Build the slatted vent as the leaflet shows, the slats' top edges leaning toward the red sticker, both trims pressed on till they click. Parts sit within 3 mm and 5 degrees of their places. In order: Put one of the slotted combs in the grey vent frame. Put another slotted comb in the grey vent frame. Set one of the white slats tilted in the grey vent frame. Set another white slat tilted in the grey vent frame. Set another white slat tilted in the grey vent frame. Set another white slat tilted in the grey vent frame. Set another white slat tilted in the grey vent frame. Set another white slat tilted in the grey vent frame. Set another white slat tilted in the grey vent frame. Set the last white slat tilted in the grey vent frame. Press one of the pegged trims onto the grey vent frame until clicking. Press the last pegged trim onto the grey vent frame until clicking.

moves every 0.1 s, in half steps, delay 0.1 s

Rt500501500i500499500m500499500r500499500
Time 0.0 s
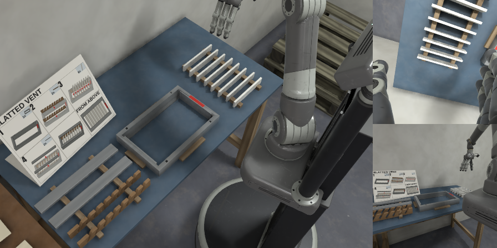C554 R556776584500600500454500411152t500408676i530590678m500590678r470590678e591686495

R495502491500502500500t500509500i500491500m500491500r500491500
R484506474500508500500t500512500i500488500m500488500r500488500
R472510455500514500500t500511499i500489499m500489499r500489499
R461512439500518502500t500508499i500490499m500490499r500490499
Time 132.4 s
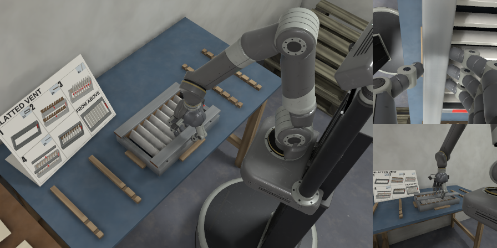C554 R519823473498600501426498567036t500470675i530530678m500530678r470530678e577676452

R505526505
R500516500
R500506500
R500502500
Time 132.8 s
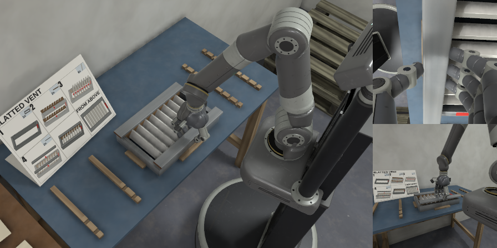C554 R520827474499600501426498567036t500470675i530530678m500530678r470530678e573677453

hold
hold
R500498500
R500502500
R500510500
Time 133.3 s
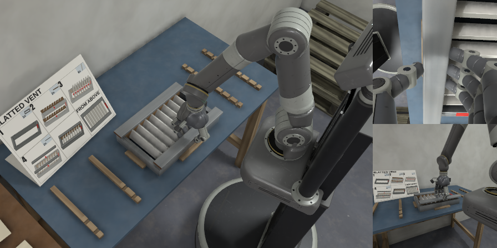C554 R520828474499600501426498567036t500470675i530530678m500530678r470530678e572677453

R502514500
R502512500
R500508500500498502500
R500506500
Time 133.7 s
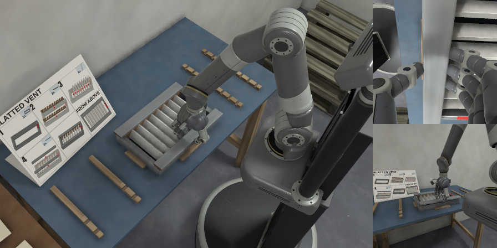C554 R520831474499600501425498567036t500470675i530530678m500530678r470530678e570678454

R500506500
R500506498
R500506498
R500504500
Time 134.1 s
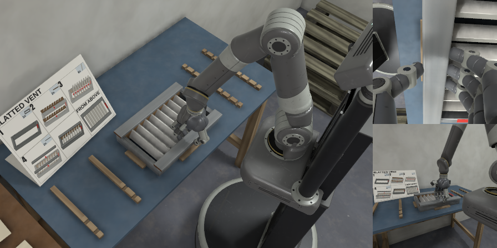C554 R520832474498600501425498566036t500470675i530530678m500530678r470530678e569678454

R500502500
hold
hold
R500508500
R500514500
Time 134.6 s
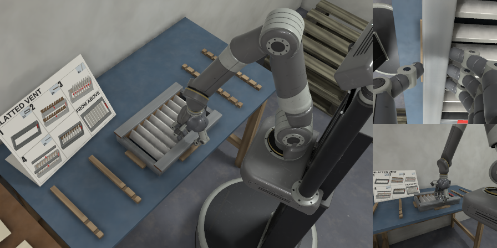C554 R520833474498600502425497566036t500470675i530530678m500530678r470529678e567679454

R500516500
R500520500
R500524500
R500526498
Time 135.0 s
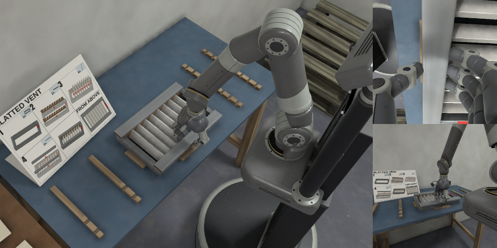C554 R520833474498600502425497566036t500470675i530529677m500529677r470529677e567679454

hold
R500524498
R500516498
R500506498
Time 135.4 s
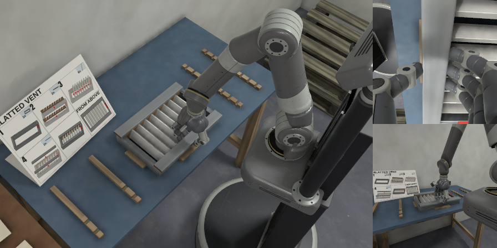C554 R520833474498600502425497566036t500469675i530529677m500529677r470529677e567679454

R500500498
R500496498
R500494498
hold
